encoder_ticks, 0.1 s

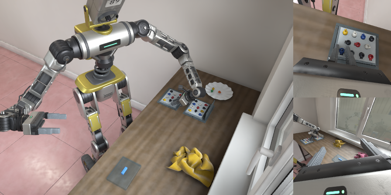R joints -10 37 47 103 -57 89 -81, 355 -376 1095, 54 84 -7, 80 -48 36, 110. L joints 30 54 -56 74 89 -100 35, 275 343 766, -63 -26 -73, -39 92 0, 21. Torso joints 455. Base. Camera 1053 -510 1821, -58 47 -67, 60 80 4
1936,2471,2584,3226,1394,3063,1125,110,2388,2657,1413,2888,3056,912,2449,21,455,0,0,2048

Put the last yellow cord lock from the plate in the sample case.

1936,2471,2584,3226,1394,3063,1125,110,2388,2657,1413,2888,3056,912,2449,21,455,0,0,2048
